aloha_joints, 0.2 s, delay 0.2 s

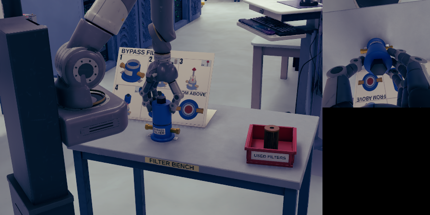R joints 8 34 40 124 -47 39 -68, 445 205 129, -1 3 -100, -44 90 3, 64, tips 0 -41 175, 30 37 177, 0 47 178, -30 32 176. Torso joints 859. Base. Camera -388 -1175 768, 48 80 -37, 85 -52 -3
[0.144, 0.591, 0.705, 2.169, -0.815, 0.689, -1.182, 0.42, 0.000, -0.041, 0.175, 0.030, 0.037, 0.177, 0.000, 0.047, 0.178, -0.030, 0.032, 0.176, 0.859, 0.000, 0.000, 0.000]

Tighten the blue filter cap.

[-0.037, 0.513, 0.504, 2.197, -0.621, 0.588, -0.408, 0.32, 0.000, -0.009, 0.166, 0.030, 0.022, 0.174, 0.000, 0.020, 0.173, -0.030, 0.023, 0.174, 0.859, 0.000, 0.000, 0.001]
